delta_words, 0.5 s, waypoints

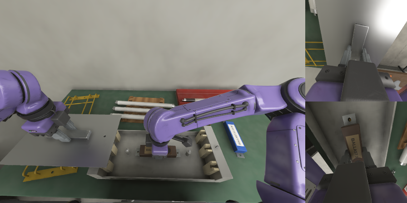R 23 448 152, 0 100 0, 2 0 100, 40. L -307 351 179, 0 100 0, -2 0 -100, 31. Base. Head 0 46. Camera 489, 0 72 70, 100 0 0

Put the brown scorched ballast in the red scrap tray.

R right 29 up 37 away 41 close 10 L up 1 close 31 B500500500 E500500
